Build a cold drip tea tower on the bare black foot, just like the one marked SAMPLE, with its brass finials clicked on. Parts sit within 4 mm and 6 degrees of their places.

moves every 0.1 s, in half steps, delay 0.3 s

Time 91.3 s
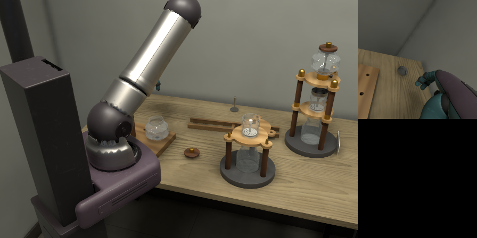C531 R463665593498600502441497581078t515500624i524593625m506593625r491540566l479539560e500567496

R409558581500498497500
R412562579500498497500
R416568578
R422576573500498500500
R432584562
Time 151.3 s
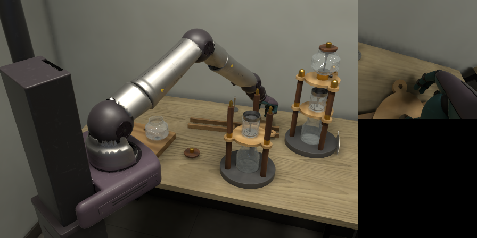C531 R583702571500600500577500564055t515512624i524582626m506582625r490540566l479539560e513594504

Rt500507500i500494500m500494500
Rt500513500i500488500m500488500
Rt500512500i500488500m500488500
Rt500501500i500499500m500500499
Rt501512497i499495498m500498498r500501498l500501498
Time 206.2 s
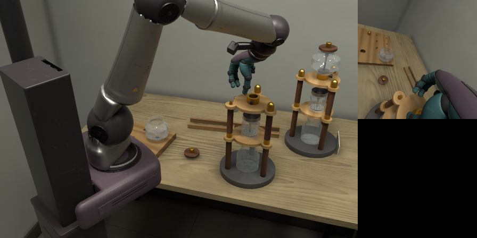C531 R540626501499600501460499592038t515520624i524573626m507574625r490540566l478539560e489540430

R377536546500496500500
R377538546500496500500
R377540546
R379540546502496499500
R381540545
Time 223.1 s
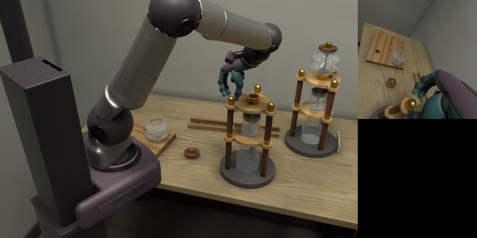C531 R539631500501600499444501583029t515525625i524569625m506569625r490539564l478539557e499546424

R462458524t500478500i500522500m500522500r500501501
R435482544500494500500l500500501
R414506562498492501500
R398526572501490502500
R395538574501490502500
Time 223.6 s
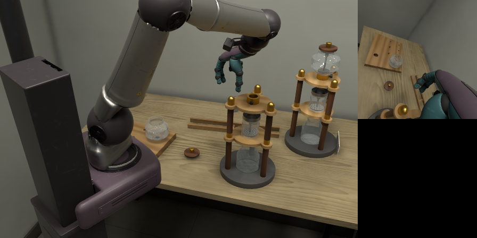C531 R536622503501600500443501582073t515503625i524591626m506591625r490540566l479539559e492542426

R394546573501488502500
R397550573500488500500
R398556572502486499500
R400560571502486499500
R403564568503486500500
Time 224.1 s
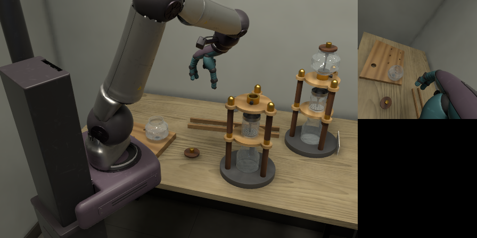C531 R512630520500600499436501577078t515500625i524593626m506593625r490540566l479539559e492541433

R405568567501488502500
R408574564501488502500
R411580562501488502500
R414586559503488500500
R423592554502490499500
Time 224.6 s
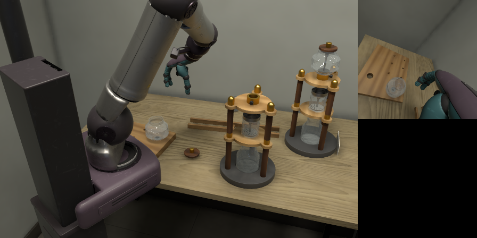C531 R491644536500600499428501570078t515500625i524593626m506593625r490540566l479539559e502545446

R433600545502492499500
R452598533502494499500
R473584517
R488558505
R497530500
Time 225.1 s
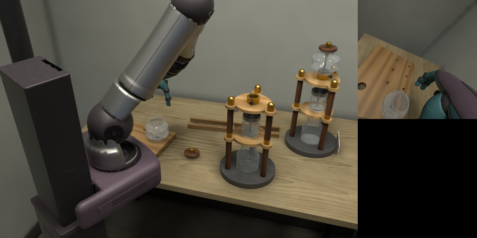C531 R476663547500600499424501565078t515500625i524593626m506593625r490540566l479539559e511556466

hold
R500502497
hold
hold
hold
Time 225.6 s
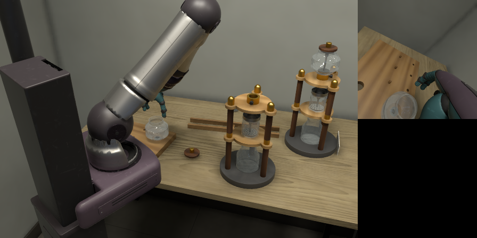C531 R474673548500600500423500564078t515500625i524593626m506593625r490540566l479539559e514561471

hold
R502498499
hold
hold
R500498497
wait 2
R502520499
R503540500
R503554500
R500550500
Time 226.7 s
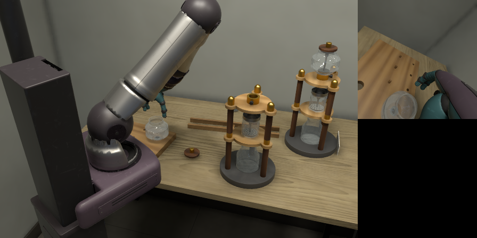C531 R474673548501600500423500564078t515500625i524593626m506593625r490540566l479539559e514561471

R499534498
hold
hold
Rt500505500i500495500m500494500
Rt500511500i500489500m500488500
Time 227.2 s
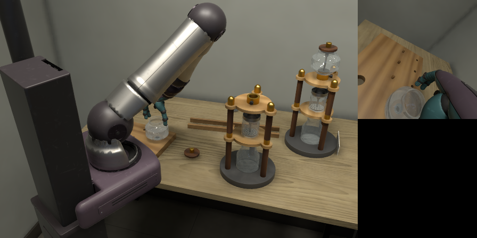C531 R474682549500600500423500564078t515500625i524593626m506593625r490540566l479539559e518568475

Rt500511500i500489500m500488500
Rt500510500i500489500m500488500
Rt500509500i500490500m500495500
Rt500499500i500495500m500501500
Rt500506499i499498499m500496499r500500499
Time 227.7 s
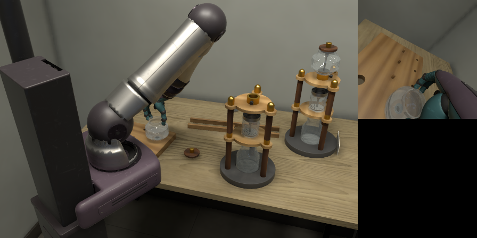C531 R474682549500600500423500564053t515512625i524580626m506580626r490540566l479539559e518568475

Rt501516498i499494499m500492498r500500497l500500497
R500496497t502524496i499490498m500488497l501500497
R500482497r500500497
R499466496t501524496i499487498m500486497r500500497l501501498
R499452496l501501498
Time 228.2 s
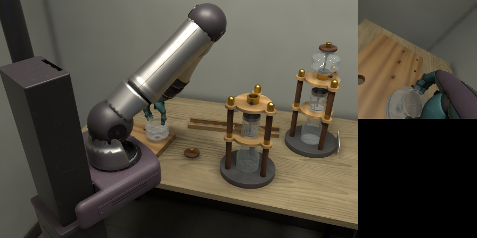C531 R474682549500600500423500564050t515513624i524579625m506579625r490540563l479539557e518568475

R500450497r500500497l500500498
R500464497l500500498
R499480498r500501497l500500498
hold
Rr500501498l500501498
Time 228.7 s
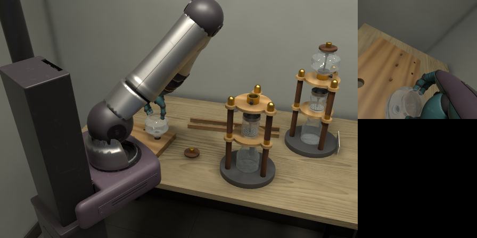C531 R475674549501600500423500564050t515513624i524578625m506578625r490540560l479540554e515562471

hold
R500494497r499501498
R505472496
R512446493500502500500
R527416483500504500500
R541400474500506500500e463442427
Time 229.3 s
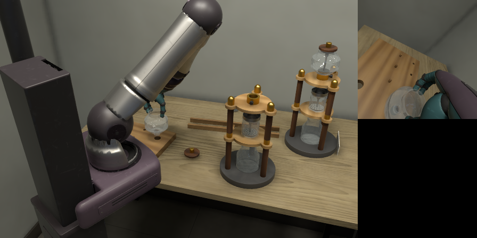C531 R474673549500600500423500564050t515513624i524578625m506578625r490542556l478541551e515561471

R557392465500508500500e458442418
R564394462500510500500e455446418
R572396458500510500500e455454421
R575400456498510501500e453460428
R578404456498510501500
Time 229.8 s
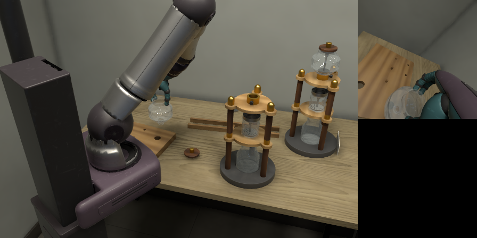C531 R482655544501600500426500567050t515513624i524578625m506578625r490542556l478541551e507550455

R581408453498512501500
R584410454499512498500
R584412451499512498500
R587414451499512498500
R588416450498512501500
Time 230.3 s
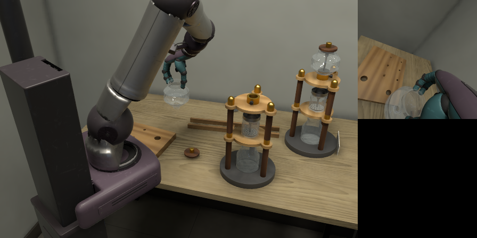C531 R499634535500600500432500573050t515513624i524578625m506578625r490542556l478541551e496542441

R590418448498512501500
R591422447500512500500
R593424446499512498500
R594428445499512498500
R597432445499510498500
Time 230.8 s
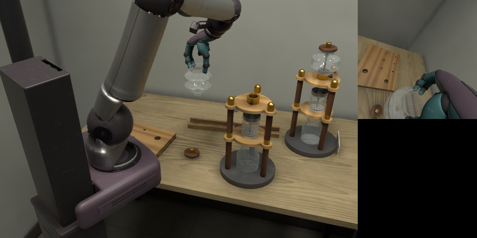C531 R520614524501600500439500579050t515513624i524578625m506578625r490542556l478541551e490540435

R599436444500510500500
R602444441500508500500
R602456441498508501500
R591480447497506500500
R575504456499506498500
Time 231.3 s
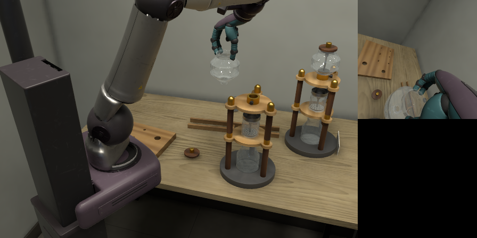C531 R540600513501600500445501584050t515513624i524578625m506578625r490542556l478541551e495542431

R547528472
R523542484
R506546495500500500500
R500540497
R499526498
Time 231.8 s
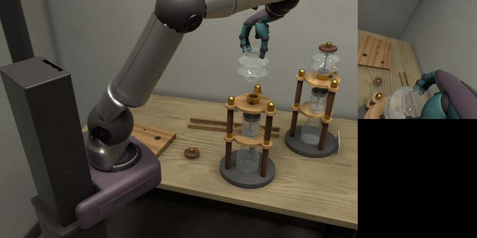C531 R557600504501600499449501586050t515513624i524578625m506578625r490542556l478541551e503547430

hold
R497502500
hold
hold
hold
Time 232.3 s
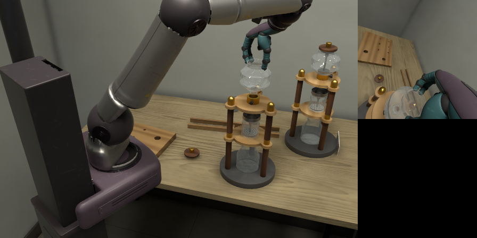C531 R557607503501600499449501586050t515513624i524578625m506578625r490542556l478541551e504548429

hold
R496498501
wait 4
R496504498
R496510498500500497500
R496516498
R496516498
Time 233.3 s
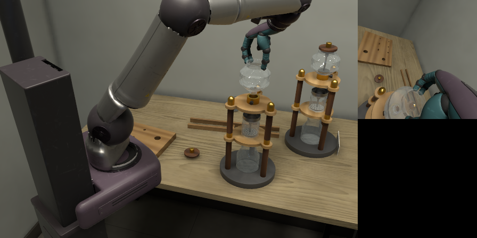C531 R557607504501600499449501586050t515513624i524578625m506578625r490542556l478541551e504548429

R497518500
R499516498
R499518498
R499518498
hold
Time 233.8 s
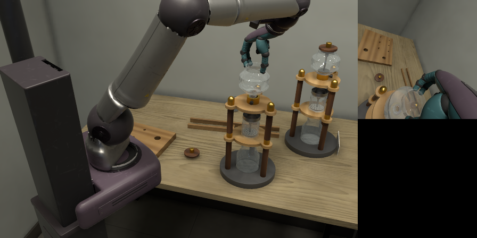C531 R557610504502600499449502586050t515513624i524578625m506578625r490542556l478541551e504548429

hold
hold
R497500500t501519497i499491499m500490498r500501500
Rt500506500i499497500m500497500
Rt500499500i500501500m500501500r500499500
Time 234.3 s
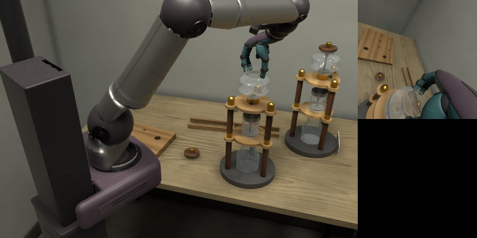C531 R557613504502600499449502586052t515511625i524579625m506579626r490542556l478541551e504548429

Rt500497500i500503500m500503500r500499500
Rt500496500i500505500m500505500
Rt500492500i500510500m500510500r500500503l500500503
Rt500495500i500507500m500507500r500499504l500499503
Rt500498500r500499507l501498506
R499494498
R499470498i499500500r500500504l501499504
R497446500t500505500i499494500m500494500r500500503
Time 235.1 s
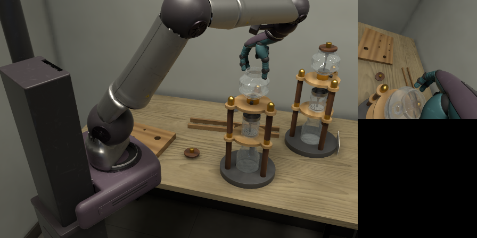C531 R557614504502600499449502586069t515504625i524588625m507588626r490540561l478540555e504548429

R489428509500502500500t500511500i500488500m500488500
R478430524501504502500t500511500i500488500m500488500l500500501
R462450555501508502500t500510500i500488500m500488500
R450480584503512500500t500510500m500494500
R444510604503514500500t500510500i500495500m500494500
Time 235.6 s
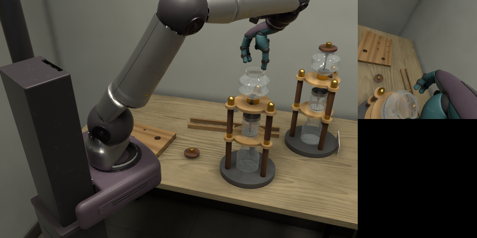C531 R555602506502600500450501587046t515515625i524576625m506576626r490540566l479539559e502546430

R446532613504518502500t500501499m500497499
R454546614504518502500t500507498i500493499m500492498r500500498l500501499
R461556613506520501500t500504499i500498499m500498499r500500499
R470562614506522501500t501512498i499495499m500496499r500500498l500500498
R476568611507522499500t500499501i500502501m500502501r500500501l500500501
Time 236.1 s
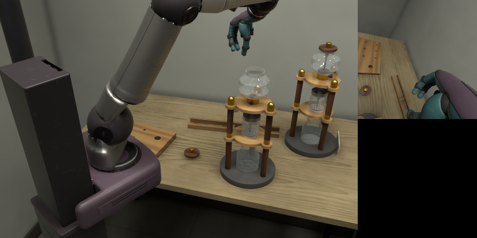C531 R545605527501600501459500591029t515524624i524568625m506568625r490540566l479539559e500544438

R483572611507522499500t500503500i500497500m500498500r500500501l501500500
R489576608507524499500t499495501i501502500m500502501l501500501
R496578608506524501500i500502500r500500501
R503580607506524501500
R508582606507524499500
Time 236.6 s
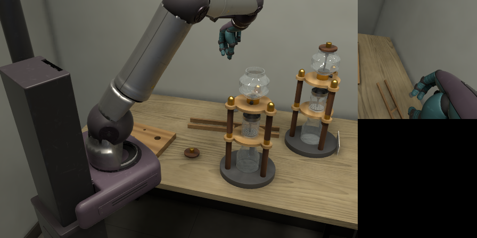C531 R540620551501600504474496597020t516530624i524565625m506565625r490540566l479539559e506548450

R513584603507524499500
R518586600507524499500
R524586597507524499500
R528588596506524501500
R531590594506522501500
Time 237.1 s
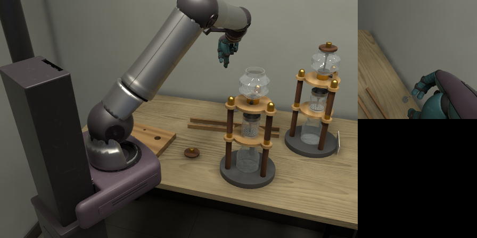C531 R542637575501600508492492599026t515527624i523567625m506567625r490540566l479539559e513558468

R536592590506522501500
R541594586506520498500
R545598582506520498500
R546600577504518499500
R545604567504516499500
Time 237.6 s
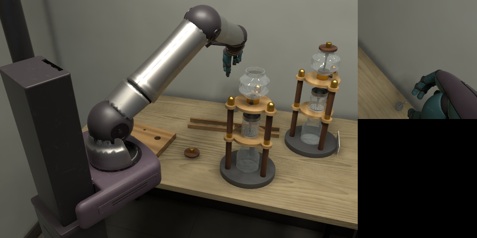C531 R549657595501599511508489599026t515527624i523567625m506567625r490540566l479539559e516575487

R541604555504514499500
R531594534
R518576516
R508546504
hold
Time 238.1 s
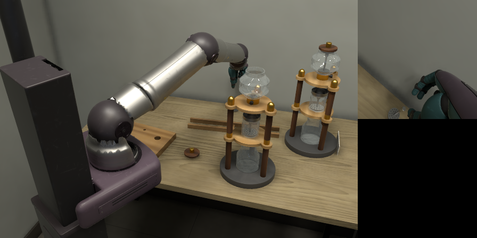C531 R558679610502599513519487597026t515527624i523567625m506567625r490540566l479539559e516599502

hold
hold
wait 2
R502498496
R503498495
hold
